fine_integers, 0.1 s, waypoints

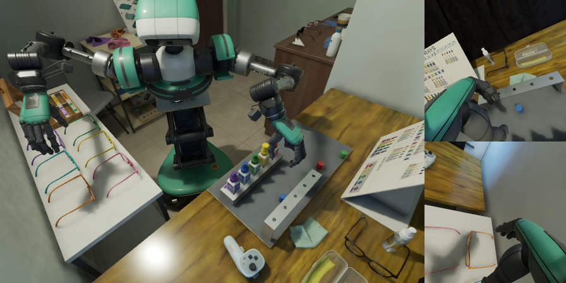R 443 -398 277, 0 0 -100, 100 0 0, 96, tips 15 -12 123, 21 106 124, 4 106 125, -13 107 122, -28 104 102. L 625 265 183, 11 -11 -99, -70 -72 1, 47, tips 15 -16 124, 23 -78 125, 6 -78 126, -10 -40 65, -21 -39 59. Base. Camera 1017 -14 706, -70 11 -70, 21 98 -5
44320,-39807,27716,22207,22207,-13,9600,1495,-1206,12306,2111,10565,12424,395,10632,12533,-1254,10668,12163,-2815,10435,10223,62537,26500,18302,28431,-11570,2169,4700,1525,-1561,12404,2342,-7751,12511,598,-7771,12560,-983,-4032,6466,-2121,-3905,5853,0,0,0

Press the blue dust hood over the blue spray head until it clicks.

44360,-39822,27691,22212,22218,-4,9600,1492,-1200,12307,2113,10562,12425,393,10631,12533,-1256,10666,12164,-2816,10434,10224,65453,26588,13356,31161,327,3311,4733,1535,-1567,12406,2433,-7754,12504,596,-7775,12557,-984,-4042,6609,-2066,-3910,5992,43,-34,-2
